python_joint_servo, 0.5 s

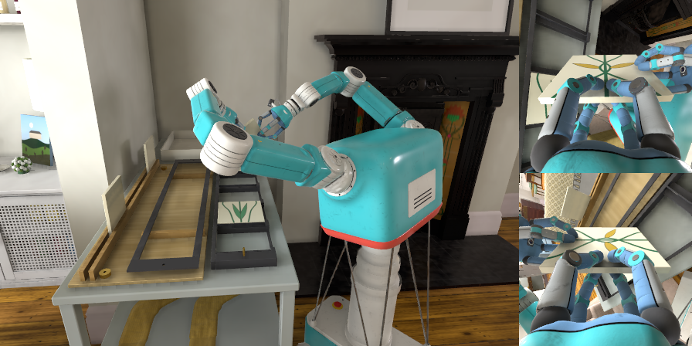R joints 136 27 -80 98 -97 42 77, 403 209 272, 35 73 -59, -56 -34 -76, 12, tips 0 -13 123, 13 0 123, 0 13 123, -13 0 123. L joints 142 107 -109 109 -32 75 -34, 418 300 278, 13 -69 -72, 40 -62 67, 11, tips 0 11 122, 12 0 122, 0 -13 123, -13 0 123. Torso joints 236. Base. Camera -424 978 562, 68 -63 -36, -68 -74 0
right.servo_j([2.367, 0.463, -1.402, 1.718, -1.699, 0.727, 1.341])
right.gripper.move(0.012)
right.move_thumb(0.000, -0.013, 0.123)
right.move_index(0.013, 0.000, 0.123)
right.move_middle(0.000, 0.013, 0.123)
right.move_ring(-0.013, 0.000, 0.123)
left.servo_j([2.481, 1.865, -1.904, 1.909, -0.556, 1.303, -0.597])
left.gripper.move(0.011)
left.move_thumb(0.000, 0.011, 0.122)
left.move_index(0.012, 0.000, 0.122)
left.move_middle(0.000, -0.013, 0.123)
left.move_ring(-0.013, 0.000, 0.123)
torso.move(0.236)
base.move(0.000, 0.000, 0.000)

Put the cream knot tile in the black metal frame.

right.servo_j([2.367, 0.463, -1.401, 1.719, -1.700, 0.727, 1.342])
right.gripper.move(0.000)
right.move_thumb(0.000, 0.017, 0.099)
right.move_index(-0.025, 0.000, 0.086)
right.move_middle(0.000, -0.027, 0.084)
right.move_ring(0.025, 0.000, 0.085)
left.servo_j([2.483, 1.870, -1.894, 1.886, -0.549, 1.332, -0.598])
left.gripper.move(0.021)
left.move_thumb(0.000, 0.017, 0.122)
left.move_index(0.017, 0.000, 0.121)
left.move_middle(0.000, -0.019, 0.122)
left.move_ring(-0.018, 0.000, 0.123)
base.move(0.000, 0.000, 0.001)
